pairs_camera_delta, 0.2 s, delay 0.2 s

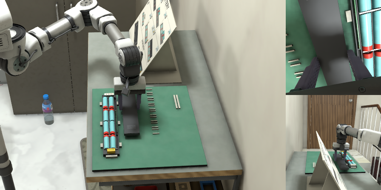R -50 41 1663, -2 78 63, -100 4 -8, 54. Camera 1115, 2 -78 -63

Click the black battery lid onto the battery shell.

position x=-15 y=-3 z=-40 rotation rx=+0.4 ry=-0.2 rz=+0.2 grip=-9
